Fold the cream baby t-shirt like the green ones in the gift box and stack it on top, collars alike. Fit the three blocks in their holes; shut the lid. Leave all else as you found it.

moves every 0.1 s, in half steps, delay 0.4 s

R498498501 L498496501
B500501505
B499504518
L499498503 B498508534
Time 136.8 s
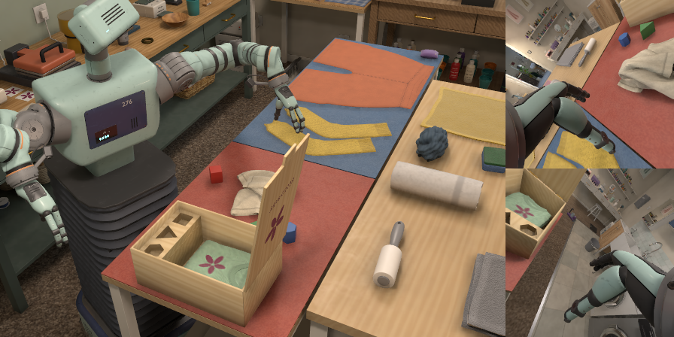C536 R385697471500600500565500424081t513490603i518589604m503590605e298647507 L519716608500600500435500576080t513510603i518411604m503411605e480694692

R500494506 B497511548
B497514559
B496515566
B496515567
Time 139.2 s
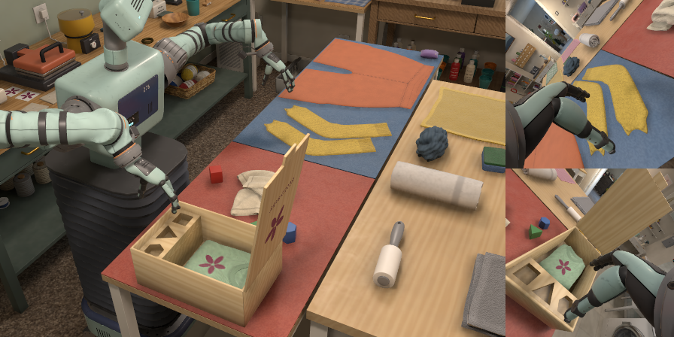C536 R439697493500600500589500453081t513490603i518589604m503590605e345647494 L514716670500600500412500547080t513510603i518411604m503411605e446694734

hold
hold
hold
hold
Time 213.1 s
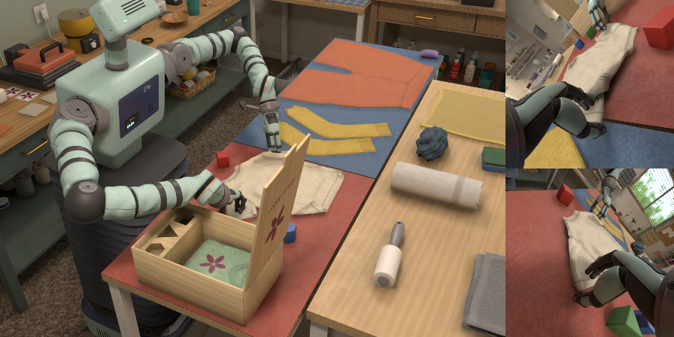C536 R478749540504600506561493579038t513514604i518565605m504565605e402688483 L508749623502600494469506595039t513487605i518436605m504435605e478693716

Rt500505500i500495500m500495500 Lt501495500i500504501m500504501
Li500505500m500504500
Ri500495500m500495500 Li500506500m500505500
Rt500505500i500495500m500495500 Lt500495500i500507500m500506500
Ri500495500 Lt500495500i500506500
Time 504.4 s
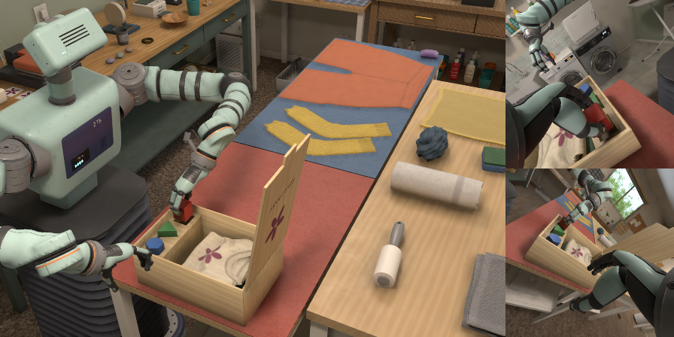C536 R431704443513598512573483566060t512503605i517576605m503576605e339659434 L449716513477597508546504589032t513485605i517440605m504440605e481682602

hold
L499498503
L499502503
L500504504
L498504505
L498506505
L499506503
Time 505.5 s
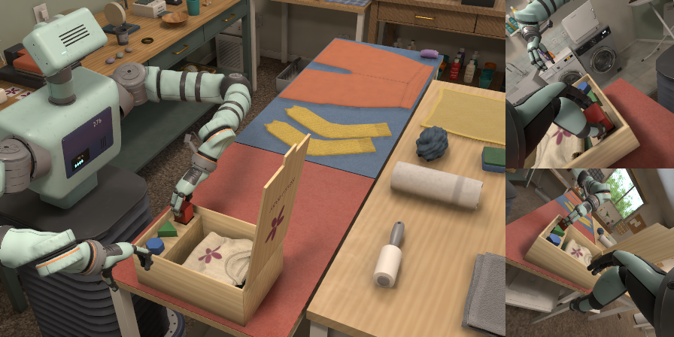C536 R431704443513598512573483566060t512503605i517576605m503576605e339659434 L449718513477597507546504589032t513485605i517440605m504440605e481683602

L499504503
L499504503
hold
hold
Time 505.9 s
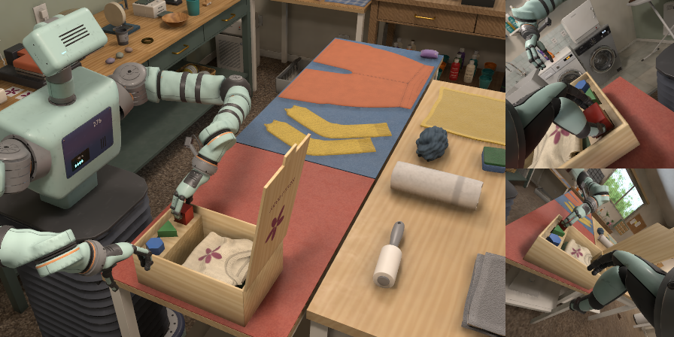C536 R431704443513598512573483566060t512503605i517576605m503576605e339659434 L449720513477597508546504589032t513485605i517440605m504440605e481684602

hold
Lt499500500i500496500m500497500
Lt499500500i499495501
Lt500499500
Li499495500m501497500
Lt501500500i500498500m500497500
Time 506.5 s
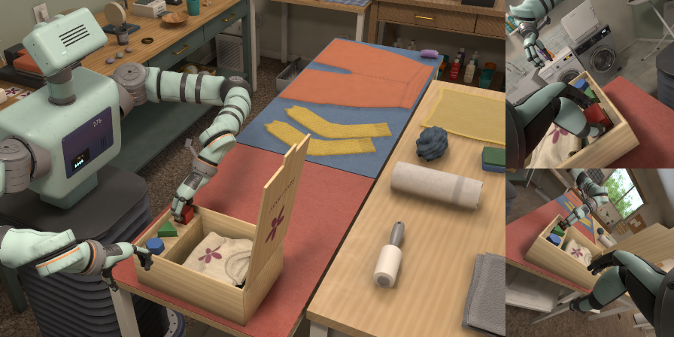C536 R431704443513598512573483566060t512503605i517576605m503576605e339659434 L449721513477597508546504589032t513485605i517440605m504440605e481685602

Li500498499m500496500
Li501497500m500496500
Lm500496500
Li501496500m500497500
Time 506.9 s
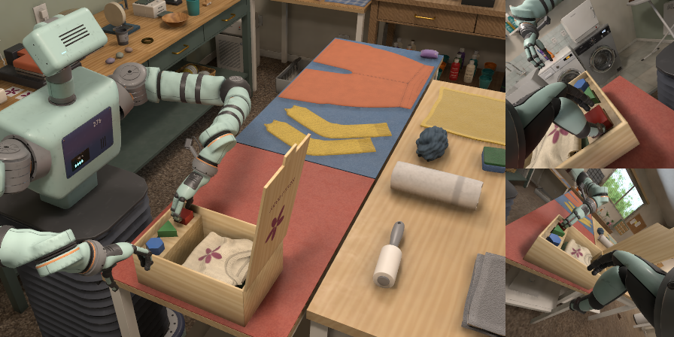C536 R431704443513598512573483566060t512503605i517576605m503576605e339659434 L449721513477597508546504589037t512485605i516434606m504436605e481685602

hold
hold
hold
L499488503
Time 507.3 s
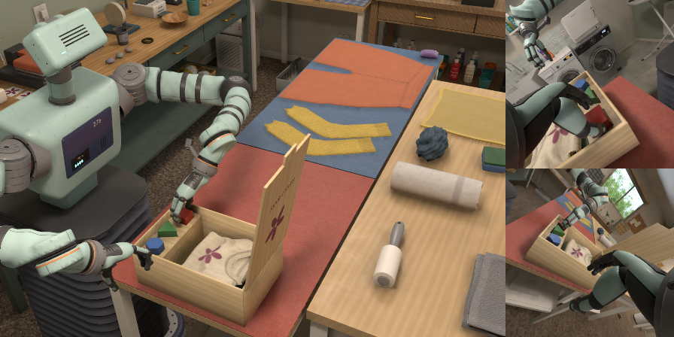C536 R431704443513598512573483566060t512503605i517576605m503576605e339659434 L449721513477597508546504589041t513485605i517431606m504431605e481685602

L498478501
L498472501
L498468501m500499500
L498470501
L499476503
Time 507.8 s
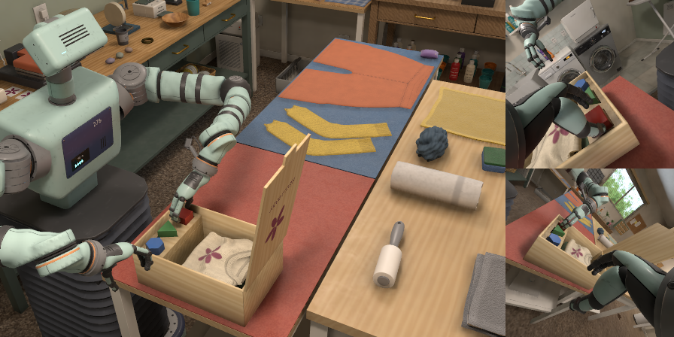C536 R431704443513598512573483566060t512503605i517576605m503576605e339659434 L449720513477597508546504589043t513485605i517429605m504430605e481684602

L499484503
hold
hold
L499498503
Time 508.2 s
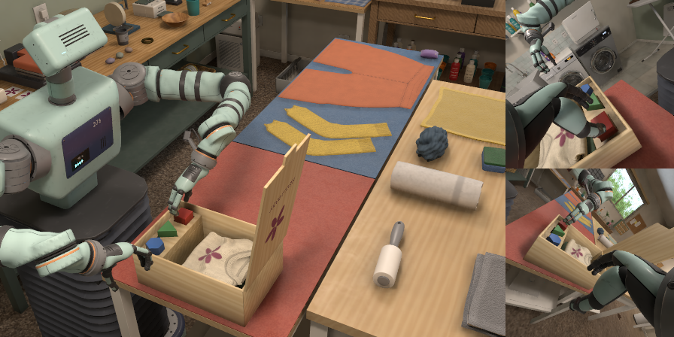C536 R431704443513598512573483566060t512503605i517576605m503576605e339659434 L449714513477597508546504589043t513485605i517429605m504430605e481680601

Lt500507500i500501500
L504490498497494499500
L511484494496488497500
L513478491496484497500
L517474489495482496500
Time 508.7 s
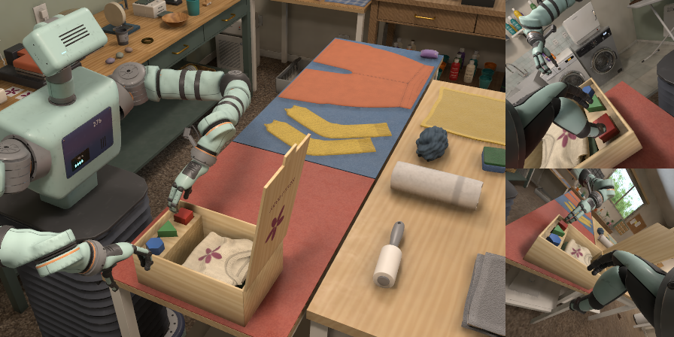C536 R431704443513598512573483566060t512503605i517576605m503576605e339659434 L449713513477597508546504589044t513486605i517429605m504430605e481680601

L520472487495480496500
L521470484495476496500
L524466481493474495500
L527462479492472493500
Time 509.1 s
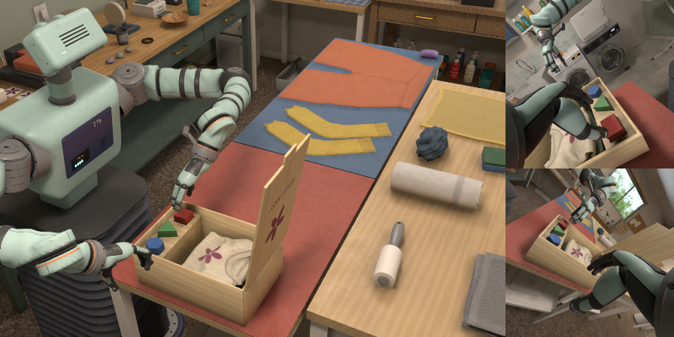C536 R431704443513598512573483566060t512503605i517576605m503576605e339659434 L452709510478598502536506593049t513492605i517430605m504429605e481677602

L529462478494472492500
L531462477494472492500
L531460477494474492500
L532460474493474490500
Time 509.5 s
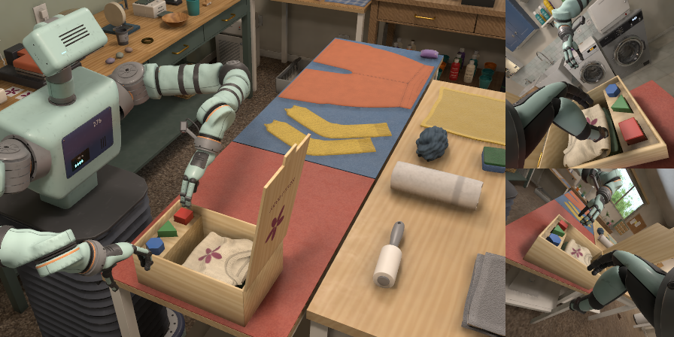C536 R431704443513598512573483566060t512503605i517576605m503576605e339659434 L458702505482598494517509598049t513492605i517430605m504429605e480671602

L532462474493476490500
L532462474494476489500
L530464475495478491500
L529466478494480492500
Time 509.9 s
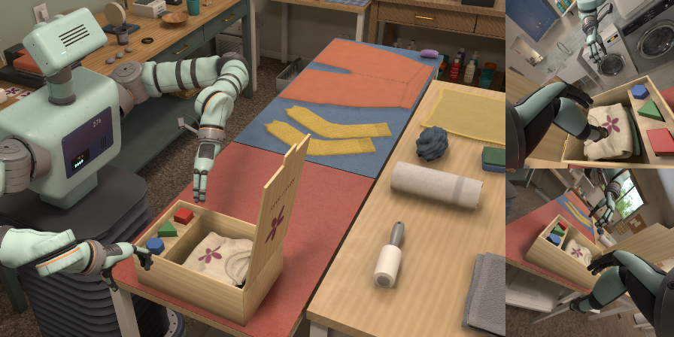C536 R431704443513598512573483566060t512503605i517576605m503576605e339659434 L465694499490599487498513599049t513492605i517430605m504429605e479664600

L526468480494480492500e490476480
L522472482496482493500e489476483
L521476484496486493500
L517480489497488495500
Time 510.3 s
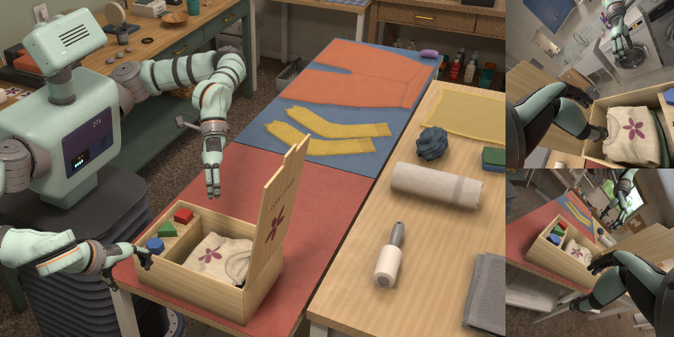C536 R431704443513598512573483566060t512503605i517576605m503576605e339659434 L472687493499598483482517597049t513492605i517430605m504429605e477659596

L509488495
hold
L499496503
hold
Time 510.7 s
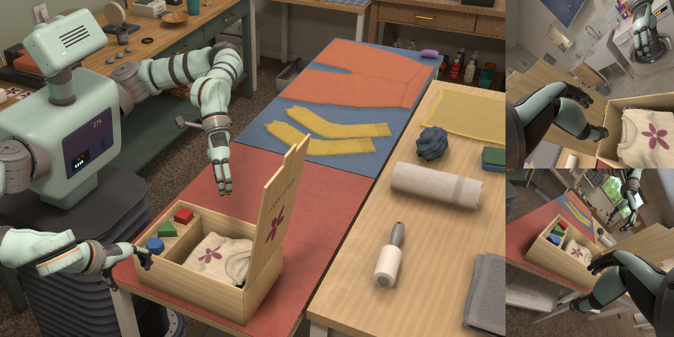C536 R431704443513598512573483566060t512503605i517576605m503576605e339660434 L477682488505598481472520594049t513492605i517430605m504429605e475654592

Li500499500
Lt513494501i501491499m499496501
Lt536475494i502474494m499485501
Lt546454481i504460485m500463496
Lt533440466i504460478m500449483
Lt503440461i503476484m501458480
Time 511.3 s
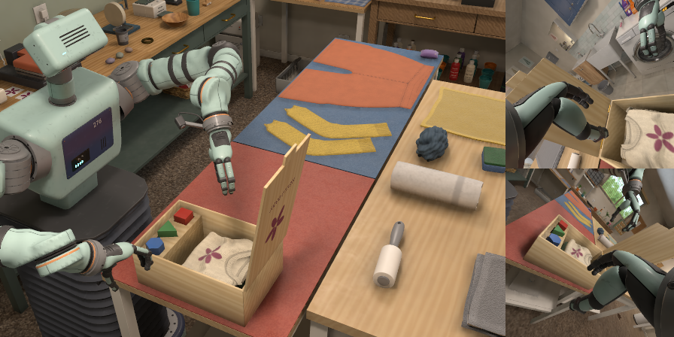C536 R431704443513598512573483566060t512503605i517576605m503576605e339660434 L478682488506598480471520594050t515491605i518428605m504429606e475654592

Lt489459471i502488489m500477484
Lt487478483i501496496m500495495
Lt494495497i501501502m500508506
Lt495505507i501511510m500544519
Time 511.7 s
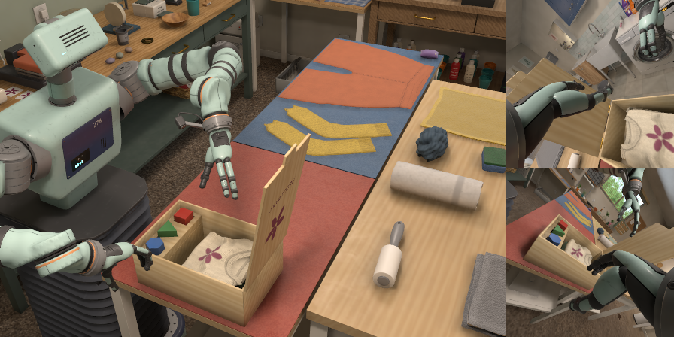C536 R431704443513598512573483566060t512503605i517576605m503576605e339660434 L478682488506598480472520594040t562435577i522385587m503380595e475654592

Lt491512514i502517514m501582500
Lt483517515i502518512m501582462
Lt482515510i501512507m500553451
Li500509504
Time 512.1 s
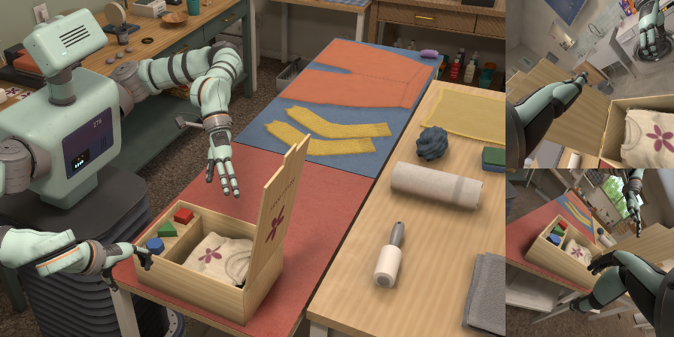C536 R431704443513598512573483566060t512503605i517576605m503576605e339660434 L478682488506598480471520594018t549415564i523384587m504385597e475654592

Lt493504501i500506503
Lt498502501i500505503m500500494
L497498504t500502501i500504502m500499496
L492508502500502500500t500502500
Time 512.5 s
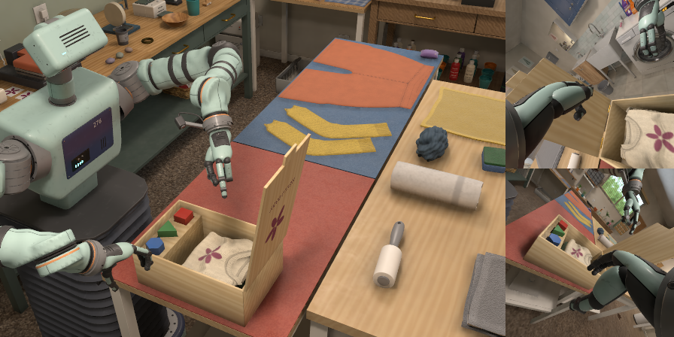C536 R431704443513598512573483566060t512503605i517576605m503576605e339660434 L478682488506598480471520594000t530432579i524402599m504467560e475654592

L487520498503504501500t500501500m500499498
L483528498505506502500
L482532496507506501500
L479538495507508501500
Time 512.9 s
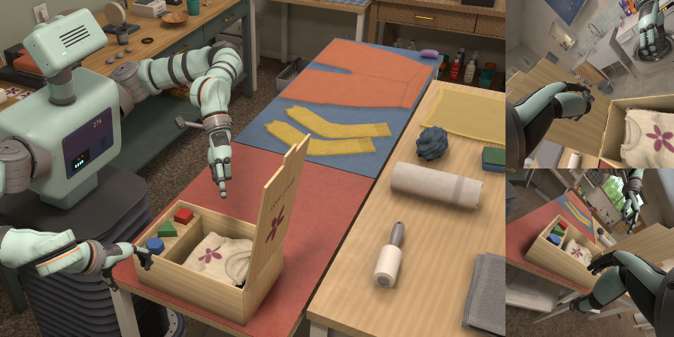C536 R431704443513598512573483566060t512503605i517576605m503576605e339660434 L477683488506598481472520594000t528434580i524408602m504466555e475654592

L477544494510510502500
L478548493510510502500
L478550493510510502500
L480554492511510503500
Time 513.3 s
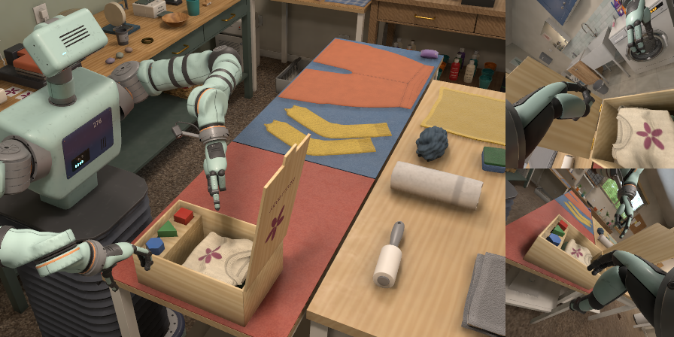C536 R431704443513598512573483566060t512503605i517576605m503576605e339660434 L473690486504599485477515596000t528434579i524408602m504466554e475657589

L482554491511510503500
L484554490510512502500
L486554489509512500500
L488552490509510500500
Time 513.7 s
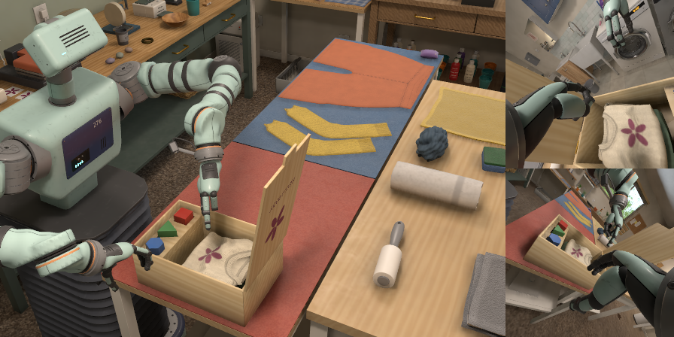C536 R431704443513598512573483566060t512503605i517576605m503576605e339660434 L469702484501600493484507598000t528434579i524408602m504466554e475663584

L489548492510510502500
L490544494510508502500
L493538495507508501500
L494532497504506500500
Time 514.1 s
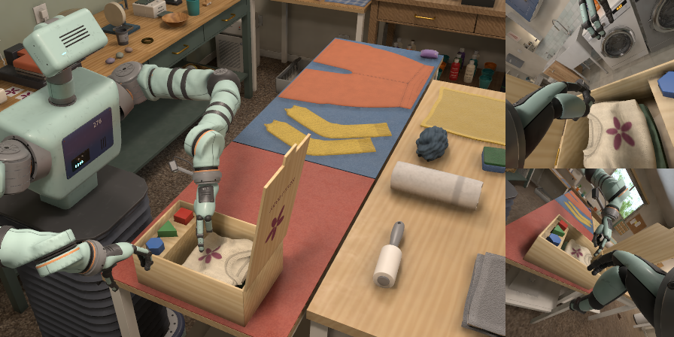C536 R431704443513598512573483566060t512503605i517576605m503576605e339660434 L466715482500600501492499600000t528434579i524408602m504466554e474670578

L496526497504504500500
L497512499
L498500501500502500500
hold
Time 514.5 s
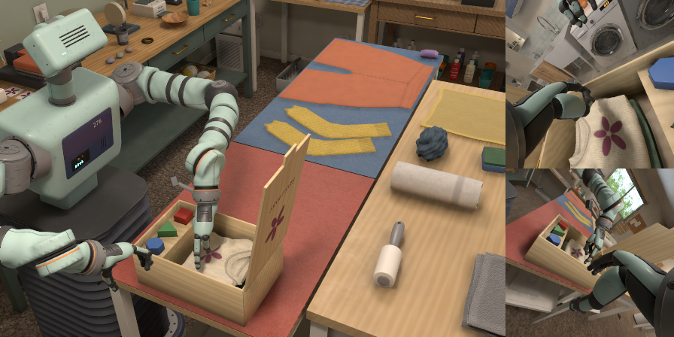C536 R431704443513598512573483566060t512503605i517576605m503576605e339660434 L464724480499600507498493600000t528434579i524408602m504466554e472675574

hold
L499502503
L497506499
L496510497501500497500
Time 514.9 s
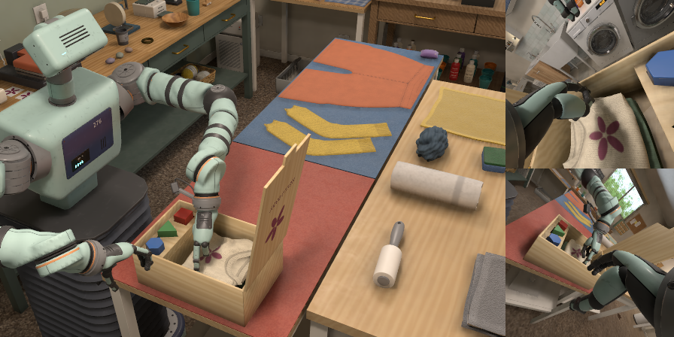C536 R431704443513598512573483566060t512503605i517576605m503576605e339660434 L464726480499600509500491600000t528434579i524408602m504466554e472676572

L497512499
L498514501
L499518503
L499520503e497510495
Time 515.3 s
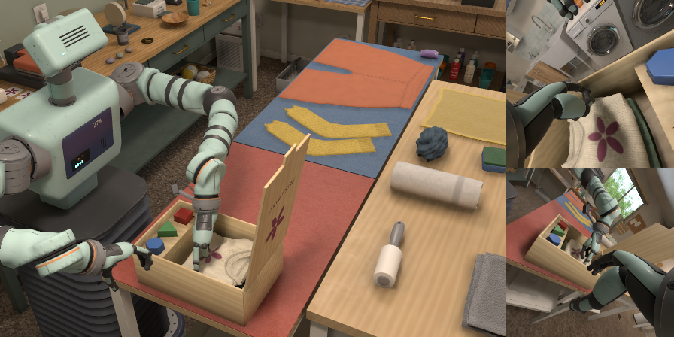C536 R431704443513598512573483566060t512503605i517576605m503576605e339660434 L464728479500600509500491600000t528434579i524408602m504466554e471677572

L499522503
L501518502
L501514502
L508508503
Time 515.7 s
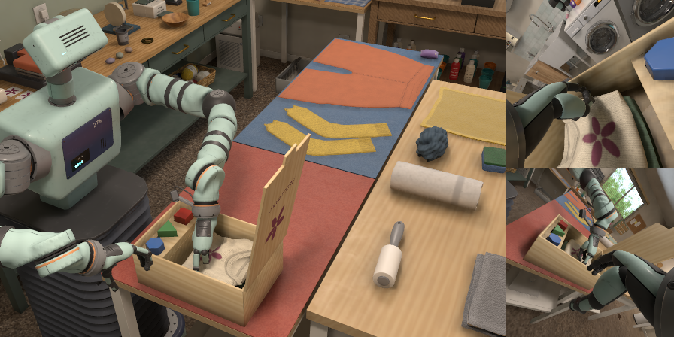C536 R431704443513598512573483566060t512503605i517576605m503576605e339660434 L464733479501600509500491600000t528434579i524408602m504466554e471679571

L516502505
L521498505
L521498505
L517498507500498500500
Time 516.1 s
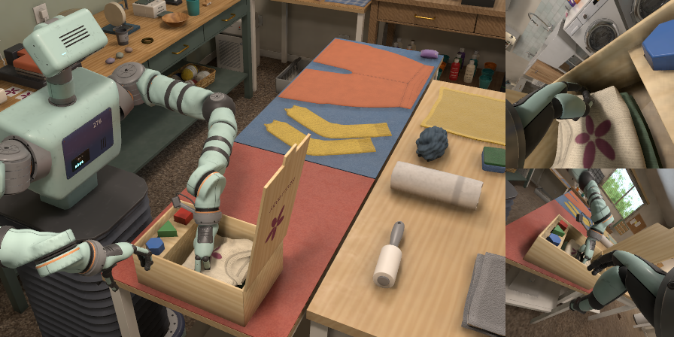C536 R431704443513598512573483566060t512503605i517576605m503576605e339660434 L465736478501600509500491600000t528434579i524408602m504466554e471682571

L514496509
L511496508
L510496506i499500500
L507496505
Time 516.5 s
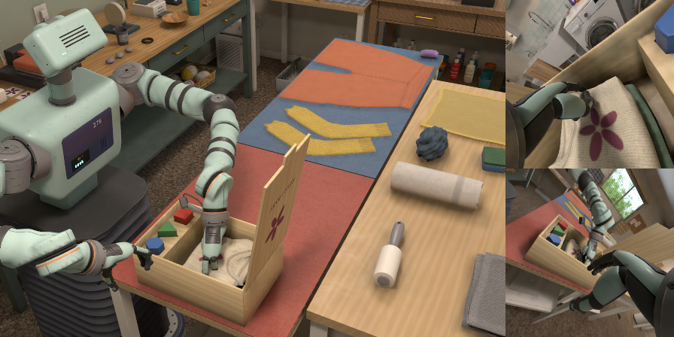C536 R431704443513598512573483566060t512503605i517576605m503576605e339660434 L470737479500600509500491600000t528434579i525408602m504466554e471683571

hold
hold
hold
hold
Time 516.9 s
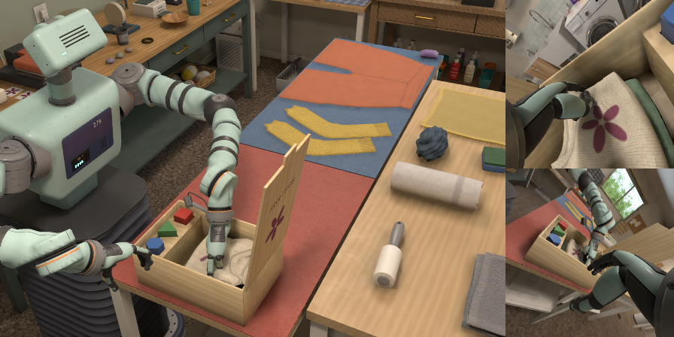C536 R431704443513598512573483566060t512503605i517576605m503576605e339660434 L472737480500600509499491600000t528434579i524408602m504466554e472683572

L490496507
L481498512
L479496511
L479494504
L484488495
L485482488
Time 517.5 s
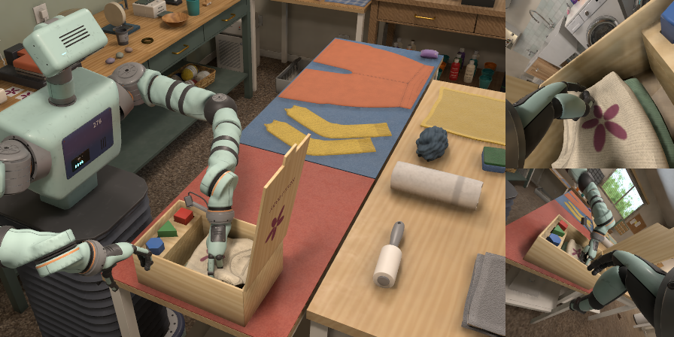C536 R431704443513598512573483566060t512503605i517576605m503576605e339660434 L471737480501600509499491600000t528434579i524408602m504466554e472682573

L488472490
L495466498
L499460503
L499456503497498499500
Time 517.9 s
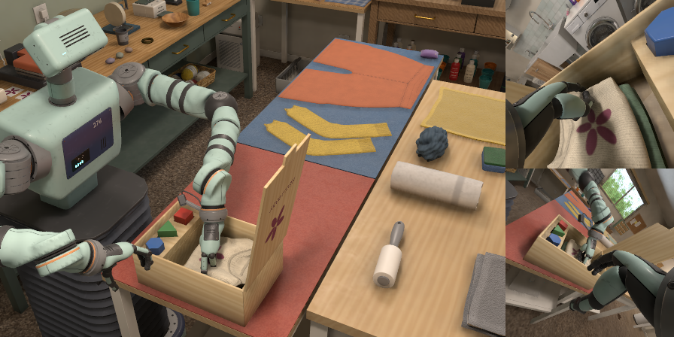C536 R431704443513598512573483566060t512503605i517576605m503576605e339660434 L467735480500600509499491600000t528434579i524408602m504466554e471681572

L502456504496496500500
L503456505493494499500
L506454508491490500500
L509454509491490500500e506474515
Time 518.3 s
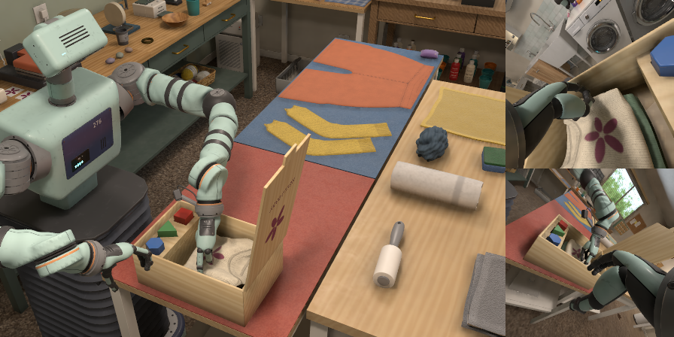C536 R431704443513598512573483566060t512503605i517576605m503576605e339660434 L466728479501600509499491600000t528434579i524408602m504466554e471677572

L512456510491490500500e505476513
L512456510491490500500e505482513
L514456509492490497500e503480514
L512458510492490497500
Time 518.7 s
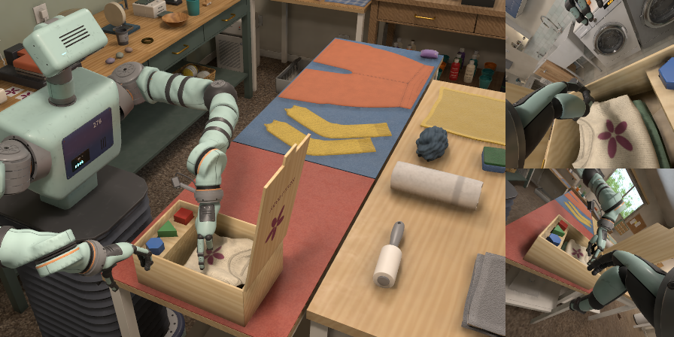C536 R431704443513598512573483566060t512503605i517576605m503576605e339660434 L467719479500600503493497600000t528434579i524408602m504466554e473671575

L513460511490490498500
L513462511490492498500
L513462511493492499500
L512466510493490499500
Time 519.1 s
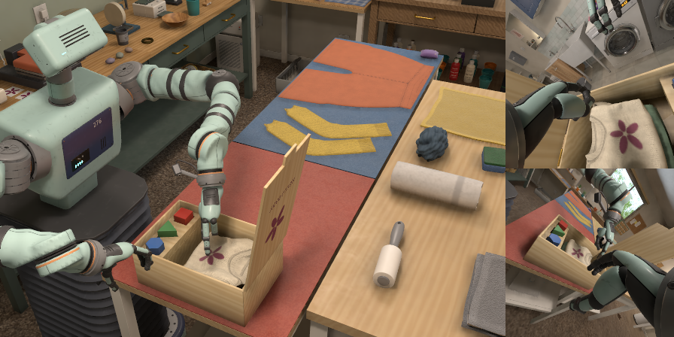C536 R431704443513598512573483566060t512503605i517576605m503576605e339659434 L470710480501600497486503599000t528434579i524408602m504466554e474666579

L510468511492492497500
L510470511492492497500
L510472511495492498500
L510476511495494498500
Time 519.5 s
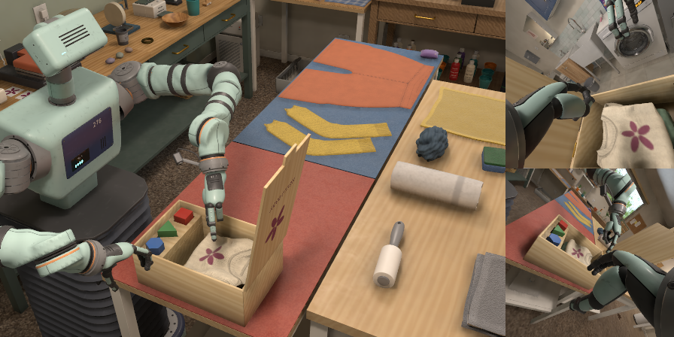C536 R431704443513598512573483566060t512503605i517576605m503576605e339659434 L473702482503600491479510597000t528434579i524408602m504466554e475663583

L509480509495496498500
L506482508496496500500
L503488505
L500494504
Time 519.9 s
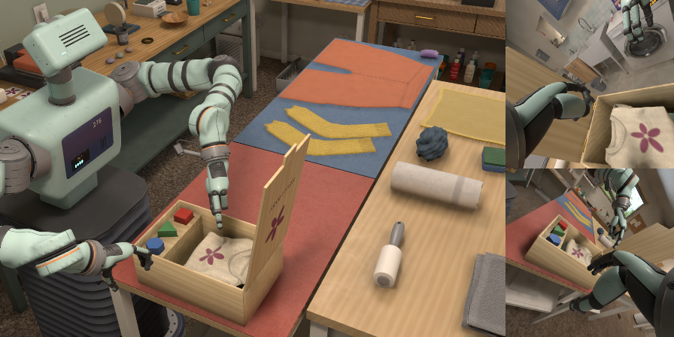C536 R431704443513598512573483566060t512503605i517576605m503576605e339659434 L476696483505599486473515595000t528434579i524408602m504466554e475660586

hold
hold
L493508499503500501500
L487520493505502502500
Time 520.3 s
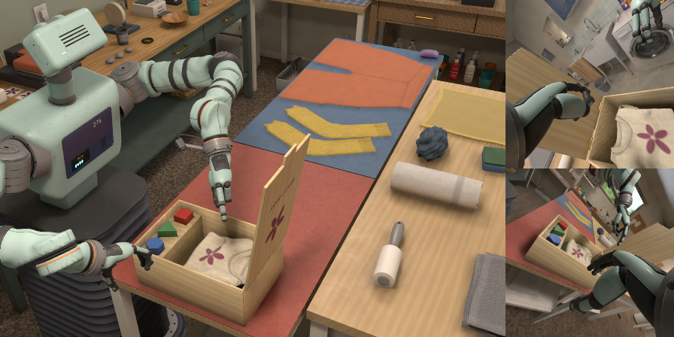C536 R431704443513598512573483566060t512503605i517576605m503576605e339659434 L477694484505599484471517594000t528434579i524408602m504466554e475659587

L483528489508504503500
L482534487510504502500
L479540486513506502500
L479546486513506502500
L482548487513506502500
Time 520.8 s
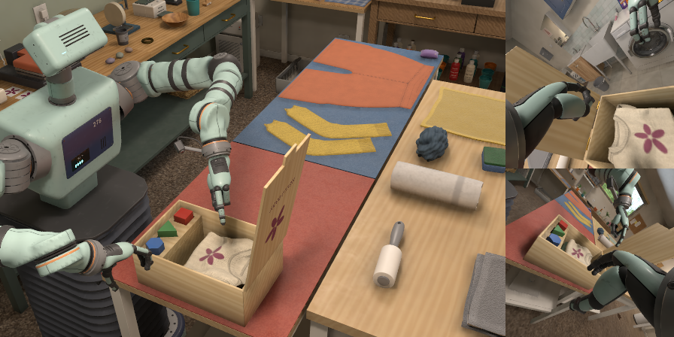C536 R431704443513598512573483566060t512503605i517576605m503576605e339659434 L476697483504599487472514595000t528434579i524408602m504466554e475661584

L483550489513506504500
L486552489511506503500
L487550493510506502500
L490546494508504503500
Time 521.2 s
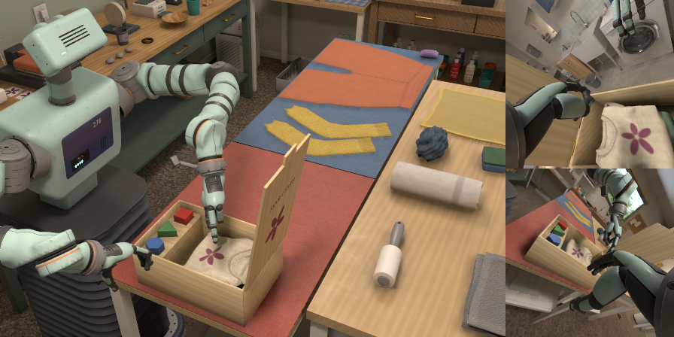C536 R431704443513598512573483566060t512503605i517576605m503576605e339659434 L472707479502600496476504597000t528434579i524408602m504466554e473665577

L491542496507504501500
L495534498504502500500e492516484
L497526499503502501500
L498514501
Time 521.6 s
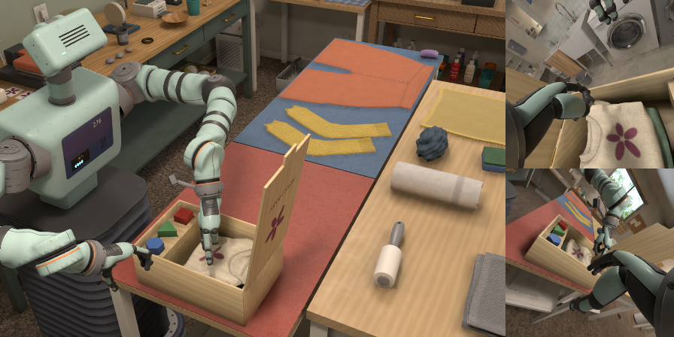C536 R431704443513598512573483566060t512503605i517576605m503576605e339659434 L469719477499600505480495598000t528434579i524408602m504466554e470671571

hold
hold
hold
hold
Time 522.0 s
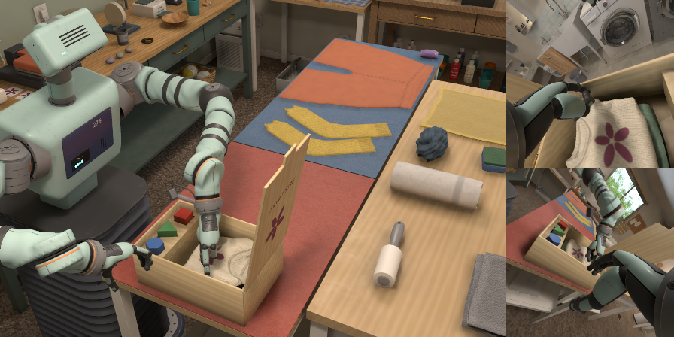C536 R431704443513598512573483566060t512503605i517576605m503576605e339659434 L468727476499600508482491598000t528434579i524408602m504466554e469674569

L497502504
L497508504
L499514503
L499516503
L499516503
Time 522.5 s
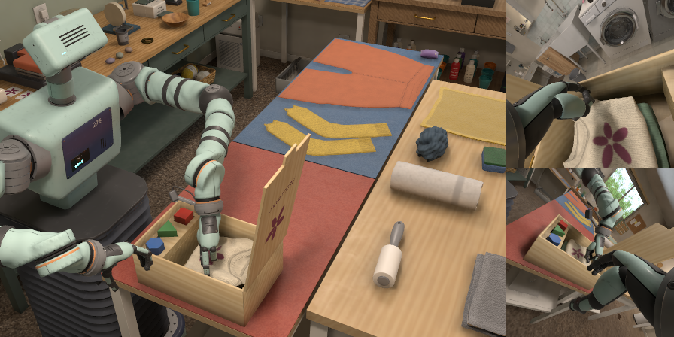C536 R431704443513598512573483566060t512503605i517576605m503576605e339659434 L468727476499600508482492598000t528434579i524408602m504466554e469674569

L499516503
L497516504
L497516504500500500500
L499512503
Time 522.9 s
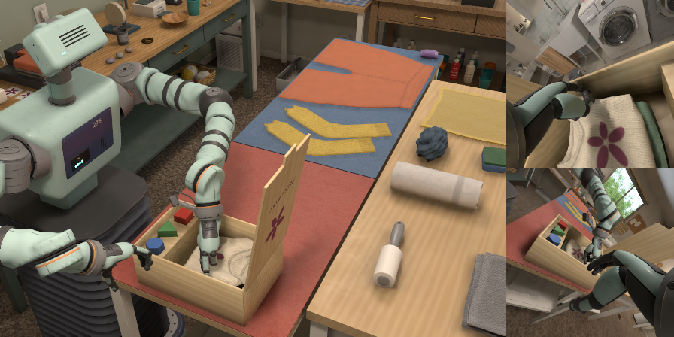C536 R431704443513598512573483566060t512503605i517576605m503576605e339659434 L468731476499600508482492598000t528434579i524408602m504466554e469677568

L499510503
L501506502
L504502500
L512498498
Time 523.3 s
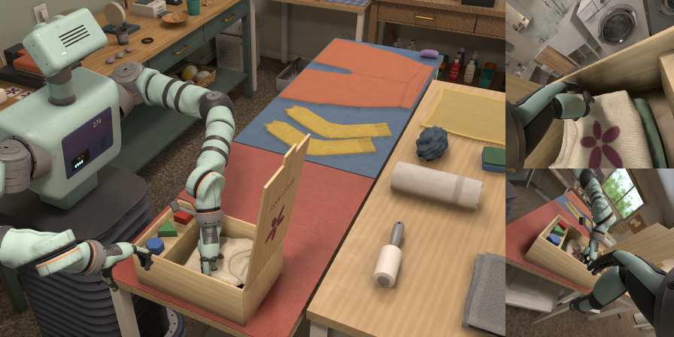C536 R431704443513598512573483566060t512503605i517576605m503576605e339659434 L468735476499600509482491598000t528434579i524408602m504466554e469679568

L520498494
L521498493
L521498493
L521498496
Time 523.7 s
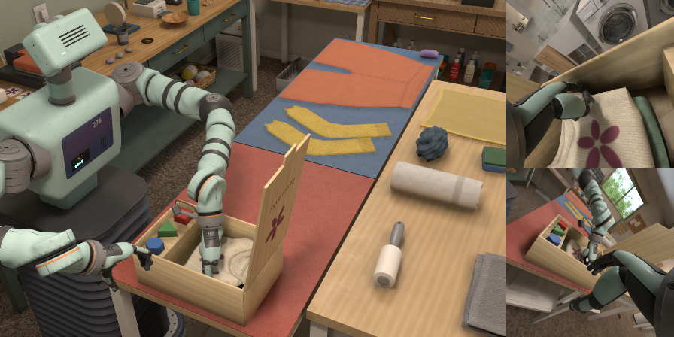C536 R431704443513598512573483566060t512503605i517576605m503576605e339659434 L469737475499600509482491598000t528434579i524408602m504466554e469680568

L520496499
L517496502500500500500
L514496506
L512496510
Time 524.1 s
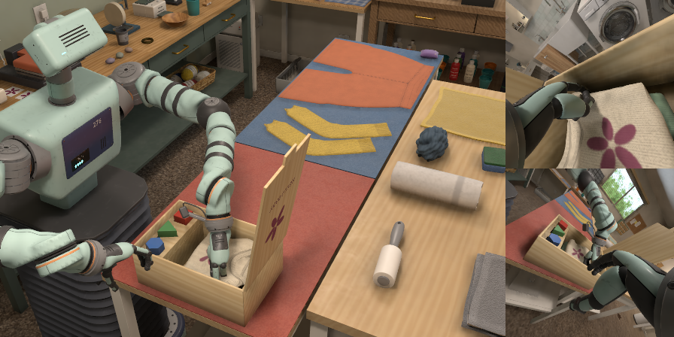C536 R431704443513598512573483566060t512503605i517576605m503576605e339659434 L474737473499600509482491598000t528434579i524408602m504466554e467682565

L510496511
L507496510
L506496511
hold
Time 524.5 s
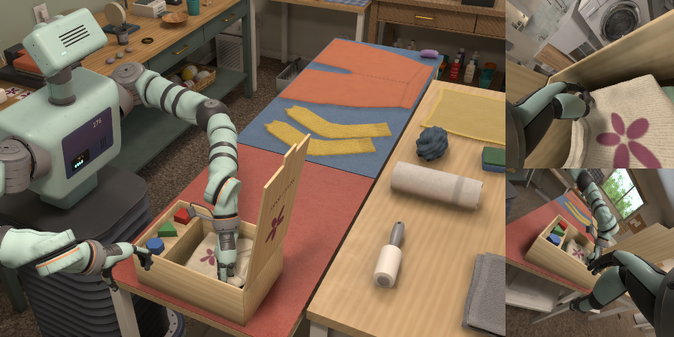C536 R431704443513598512573483566060t512503605i517576605m503576605e339659434 L478737473498600509483491598000t528434579i524408602m504466554e467683566

hold
hold
hold
hold
